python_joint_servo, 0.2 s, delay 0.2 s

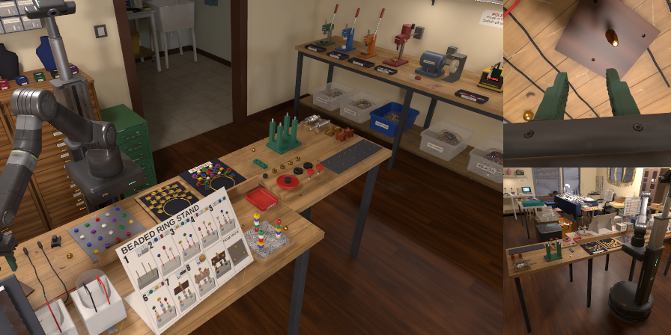R joints 48 55 63 0 63 -15, 423 -505 118, 0 1 -100, -55 -84 -1, 40. Torso joints 525. Base. Camera 1544 -486 1065, -60 57 -56, 68 73 1
arm.servo_j([0.844, 0.954, 1.100, 0.005, 1.092, -0.264])
arm.gripper.move(0.040)
torso.move(0.525)
base.move(0.000, 0.000, 0.000)

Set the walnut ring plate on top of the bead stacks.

arm.servo_j([0.895, 1.037, 1.010, 0.005, 1.089, -0.268])
